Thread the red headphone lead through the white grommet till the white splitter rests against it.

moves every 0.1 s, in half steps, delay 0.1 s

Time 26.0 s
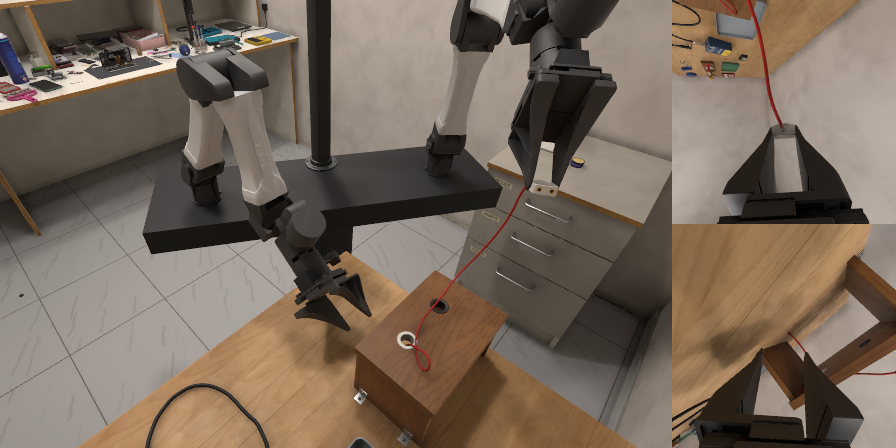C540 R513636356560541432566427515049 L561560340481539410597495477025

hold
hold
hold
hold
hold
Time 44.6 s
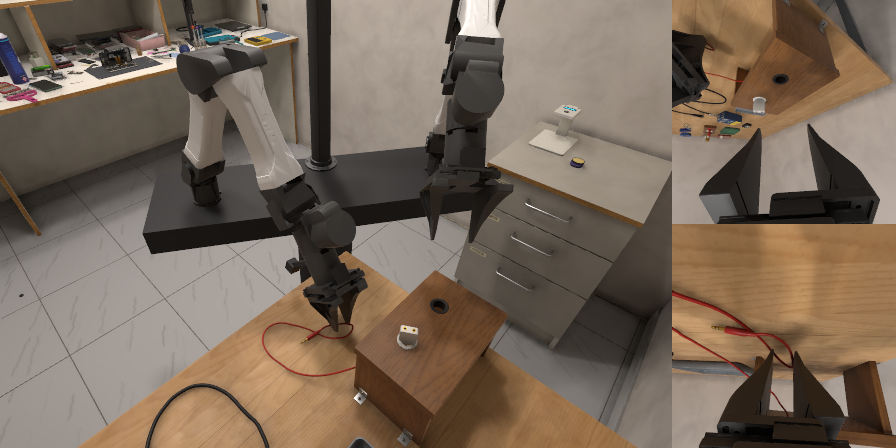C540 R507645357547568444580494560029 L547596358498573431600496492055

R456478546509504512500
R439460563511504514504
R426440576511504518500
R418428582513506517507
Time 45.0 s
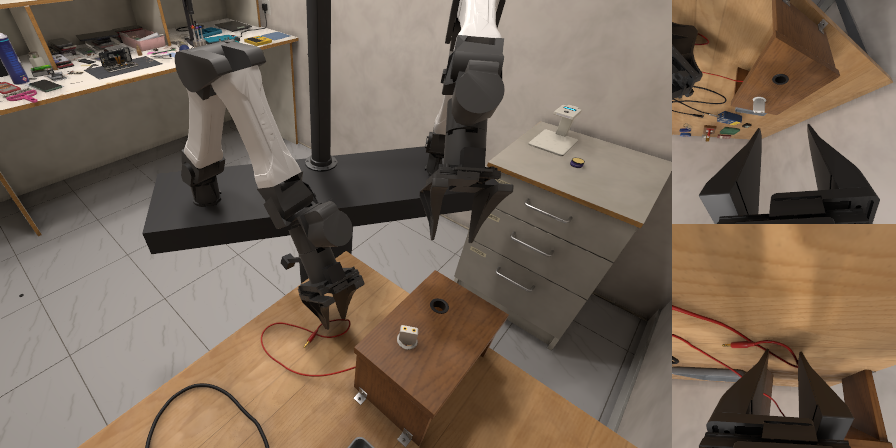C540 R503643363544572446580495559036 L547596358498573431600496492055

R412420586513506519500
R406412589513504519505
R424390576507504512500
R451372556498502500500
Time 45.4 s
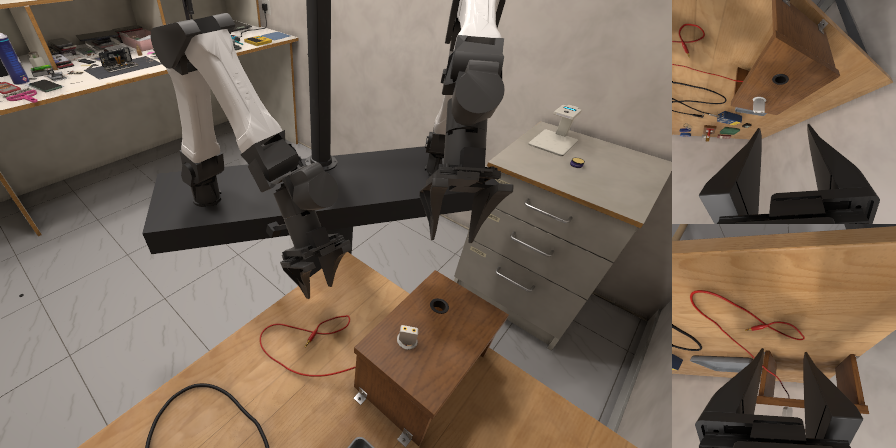C540 R496631370542574447581496559048 L547596358498573431600496492055

R484370535489502488500
R509382516485500481500
R518410503485500483500
R518440499489500486503
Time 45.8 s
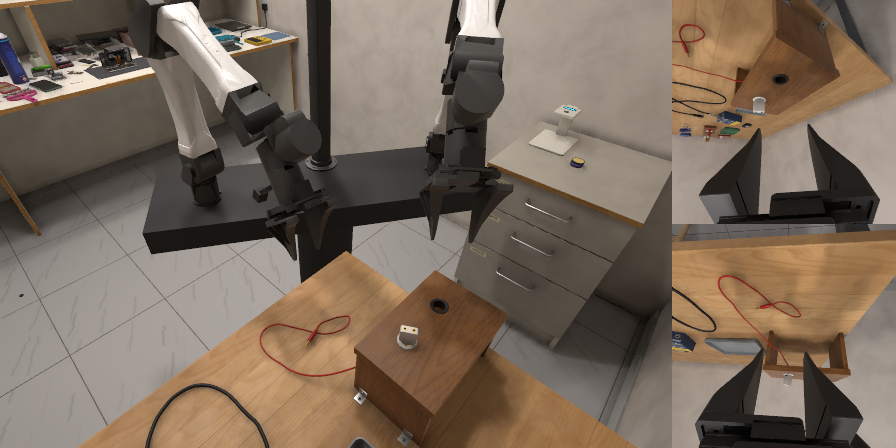C540 R492611376546569444580495560048 L547596358498573431600496492055

hold
hold
hold
hold
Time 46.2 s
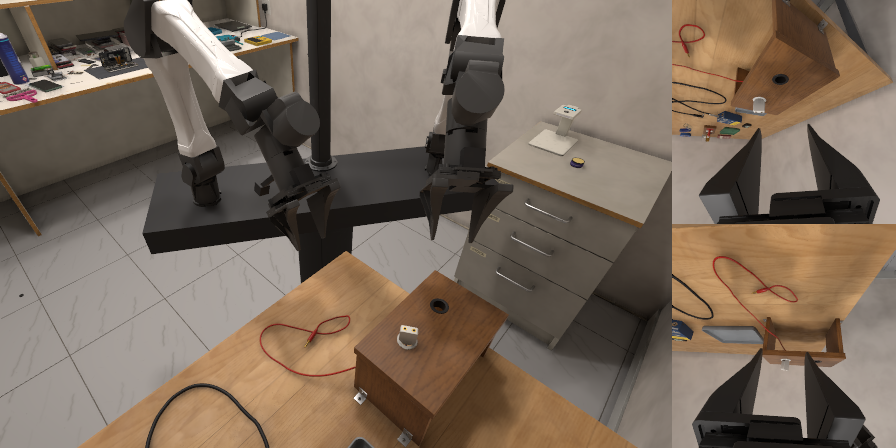C540 R493608376548566443580494560051 L547596358498573431600496492055

hold
hold
hold
hold
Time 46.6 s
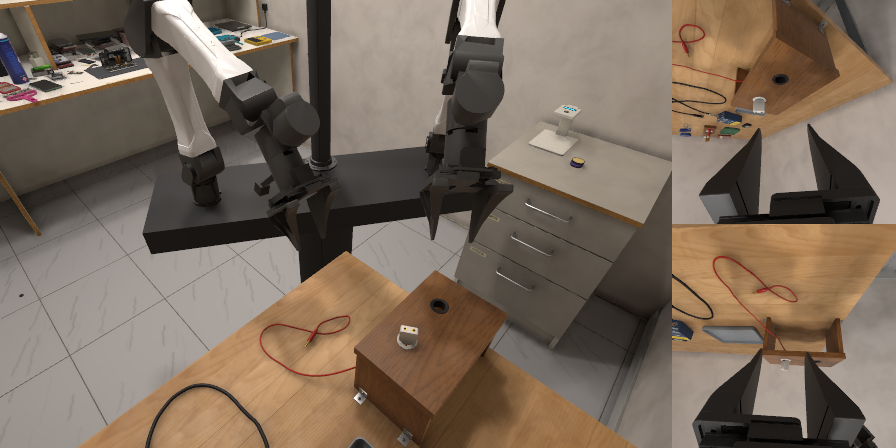C540 R493608376549566443580494560051 L547596358498573431600496492055

R504480498
hold
hold
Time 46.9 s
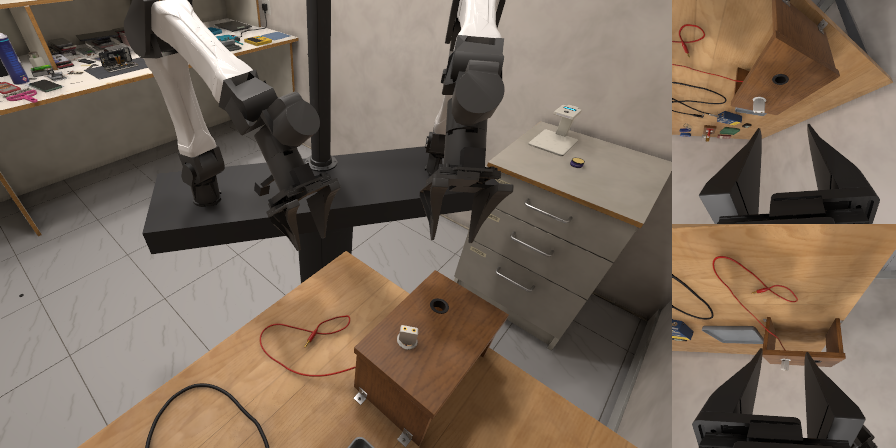C540 R493608376549566443580494560051 L547596358498573431600496492055

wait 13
L504496510
done
